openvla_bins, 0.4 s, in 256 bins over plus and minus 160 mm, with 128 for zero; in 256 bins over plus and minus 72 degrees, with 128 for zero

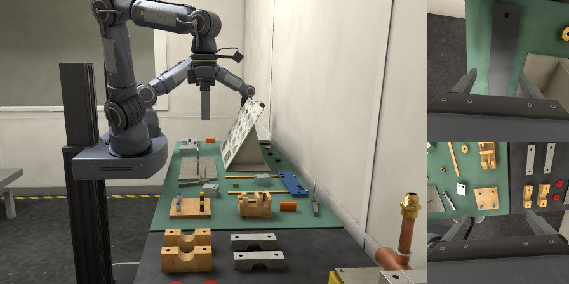R -22 -80 897, 0 97 24, 4 24 -97, 110. L 183 -57 1850, 0 97 24, 9 23 -97, 82. Base. Camera 449, 0 -97 -24

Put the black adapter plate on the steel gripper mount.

128 128 128 128 128 128 255 128 161 136 128 129 128 190 128 128 128
